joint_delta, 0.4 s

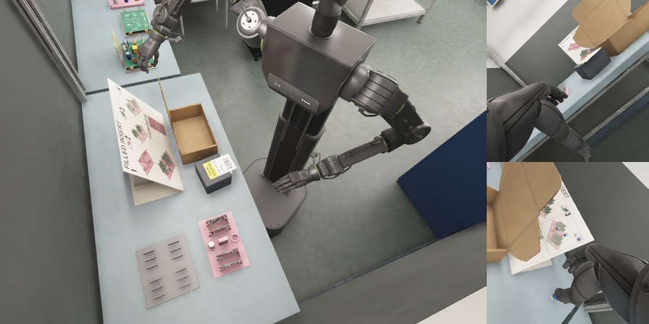R joints 51 127 -96 111 -3 12 81, 255 -586 1082, 14 -15 -98, 99 9 13, 36, tips 12 15 104, 20 64 105, 5 64 105, -8 34 55, -18 33 50. L joints -50 33 -16 125 30 -3 -20, 240 129 904, 37 -28 -88, -75 47 -47, 81, tips 13 10 103, 18 -89 104, 3 -90 105, -11 -90 102, -24 -88 86. Torso joints 881. Base. Camera 731 236 1839, -43 -27 -86, -63 77 7

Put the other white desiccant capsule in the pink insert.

R735529280455527400436501t500500500i500500500m500500500r500500500l500500499 L501499500500500499500500 B500500500
